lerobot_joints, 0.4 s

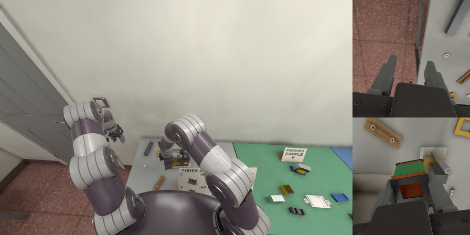R joints -44 37 24 96 0 23 -63, 343 81 163, 0 0 -100, 96 29 0, 54. L joints 31 36 20 84 0 40 -36, 444 422 230, 0 0 -100, -9 -100 0, 50. Torso joints 827. Base. Camera 24 9 905, 70 4 -71, 6 -100 0
{"right_j1.pos": -43.6, "right_j2.pos": 37.3, "right_j3.pos": 23.6, "right_j4.pos": 96.4, "right_j5.pos": 0.0, "right_j6.pos": 22.7, "right_j7.pos": -63.2, "right_grip.pos": 57, "left_j1.pos": 31.2, "left_j2.pos": 36.4, "left_j3.pos": 19.6, "left_j4.pos": 83.6, "left_j5.pos": 0.1, "left_j6.pos": 40.4, "left_j7.pos": -36.5, "left_grip.pos": 53, "t1.pos": 827.4, "forward.pos": 0.0, "left.pos": 0.0, "turn_left.pos": 0.0}

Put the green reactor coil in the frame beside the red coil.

{"right_j1.pos": -32.9, "right_j2.pos": 33.3, "right_j3.pos": 20.8, "right_j4.pos": 96.5, "right_j5.pos": 0.1, "right_j6.pos": 29.2, "right_j7.pos": -65.3, "right_grip.pos": 46, "left_j1.pos": 31.3, "left_j2.pos": 36.5, "left_j3.pos": 19.6, "left_j4.pos": 83.5, "left_j5.pos": 0.2, "left_j6.pos": 40.4, "left_j7.pos": -36.6, "left_grip.pos": 53, "t1.pos": 827.5, "forward.pos": 0.0, "left.pos": 0.0, "turn_left.pos": 0.0}
